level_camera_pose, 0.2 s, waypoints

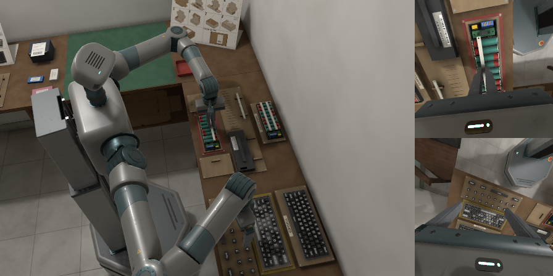R 59 1141 485, 0 100 0, -38 0 93, 128. L -33 1347 1093, 0 100 0, -98 0 -17, 9. Base. Camera 2191, -3 80 60, 100 4 0
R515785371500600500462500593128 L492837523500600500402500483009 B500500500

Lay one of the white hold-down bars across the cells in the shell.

L492838523500600500402500483000
